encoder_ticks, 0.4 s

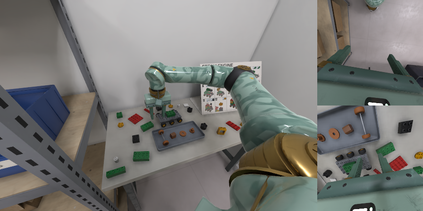R joints 116 63 -97 110 -121 111 -145, 502 -321 81, -1 0 -100, 42 91 -1, 46. L joints 75 140 -54 139 147 -99 95, 225 463 152, 0 -1 -100, -86 50 0, 110. Torso joints 183. Base. Head -42 36. Camera 204 -58 430, 60 -54 -59, -67 -74 0
3366,2770,950,3298,670,3310,402,46,2903,3636,1433,3626,3716,925,3124,110,183,0,0,2048,1570,2457

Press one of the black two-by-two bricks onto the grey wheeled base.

3312,2611,987,3313,663,3288,625,46,2903,3636,1432,3626,3716,925,3124,110,183,0,0,2048,1570,2456
